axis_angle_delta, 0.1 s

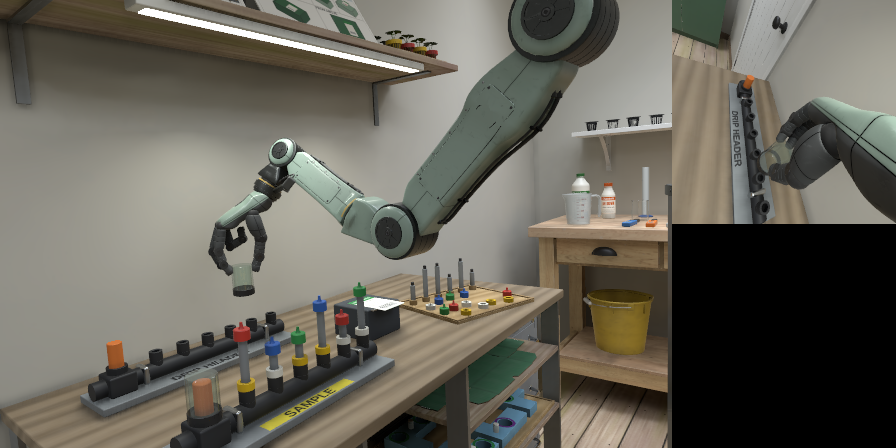R 723 -115 199, 0 0 -100, 83 56 0, 37, tips 20 27 149, 31 83 150, 8 84 149, -13 52 68. Base. Camera 102 762 378, 40 -91 -10, -92 -40 -6

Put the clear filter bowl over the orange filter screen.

position: 1.8 5.1 0.0; rotation: 0.00 0.01 1.00 3.8; gripper: 2.3; thumb: 0.2 1.9 -0.4; index: -0.1 -0.9 -0.2; middle: 0.0 -0.9 -0.3; ring: 0.0 0.0 0.0
base: 0.0 0.0 0.0
